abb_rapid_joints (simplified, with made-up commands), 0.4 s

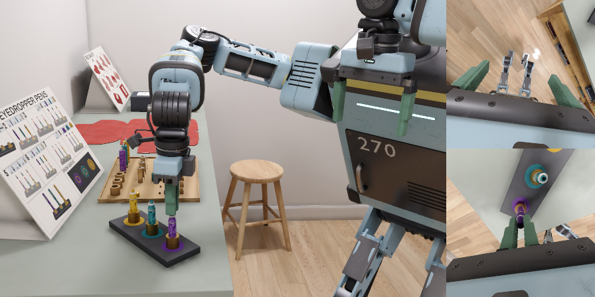R joints -39 139 58 92 106 -73 97, 556 -267 111, 0 -1 -100, -79 -61 0, 12. L joints 148 21 -82 108 -58 98 -89, 363 42 326, 0 0 -100, 0 -100 0, 110. Torso joints 383. Base. Camera 1083 393 526, -68 -66 -32, -71 71 2
T_ROB_R: MoveAbsJ [-38.9,139.0,57.8,92.4,106.1,-73.1,97.0], v10, fine, tool0;
T_ROB_R: g_MoveTo 12.3;
T_ROB_L: MoveAbsJ [148.3,21.1,-82.1,108.3,-57.6,97.8,-88.6], v10, fine, tool0;
T_ROB_L: g_MoveTo 110.0;
Set_torso [383.4];
Set_base [0.0,0.0,0.0];

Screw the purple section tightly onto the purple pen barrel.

T_ROB_R: MoveAbsJ [-38.9,139.0,57.7,92.4,106.1,-73.1,97.1], v10, fine, tool0;
T_ROB_R: g_MoveTo 27.3;
